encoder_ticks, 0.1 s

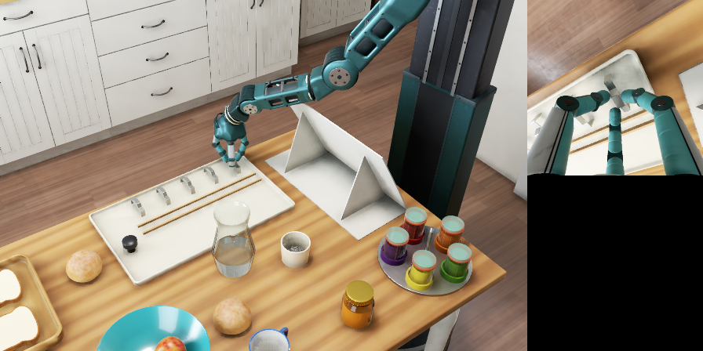R joints 55 25 44 -17 -32 -155, 342 -401 42, 0 0 -100, -36 93 0, 21, tips 0 -17 153, 16 10 153, -17 10 152. Torso joints 807. Base. Camera 1231 662 1155, -53 -55 -65, -72 69 0
2672,2334,2554,1856,1688,287,21,0,-17,153,16,10,153,-17,10,152,807,0,0,2048

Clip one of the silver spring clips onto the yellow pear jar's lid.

2672,2334,2555,1856,1686,286,14,0,-15,153,13,8,153,-14,8,152,807,0,0,2048
